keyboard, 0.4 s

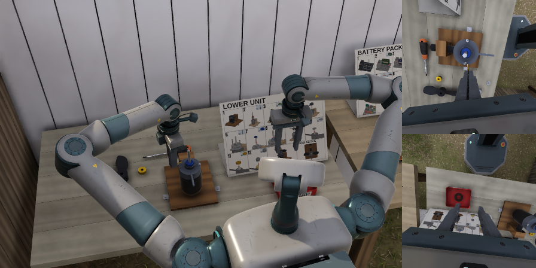R 257 1181 1126, 0 100 0, -98 0 -18, 54. L -138 1241 1119, 0 100 0, 42 0 -91, 2. Camera 2287, -2 70 71, 100 3 0

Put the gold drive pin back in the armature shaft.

L> d11 f3 w4 x2
